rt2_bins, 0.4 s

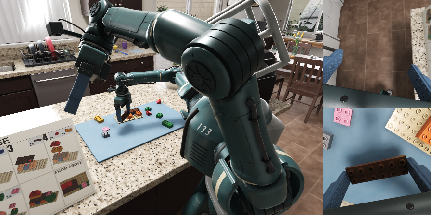R 365 -495 96, 0 1 -100, -42 -91 -1, 95. L 433 96 451, 39 49 -78, 28 -87 -41, 110. Base. Camera 300 500 646, -13 -88 -46, -99 14 1

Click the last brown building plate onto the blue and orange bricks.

0 110 90 128 127 128 72 59 128 128 128 128 128 128 0 128 128 128
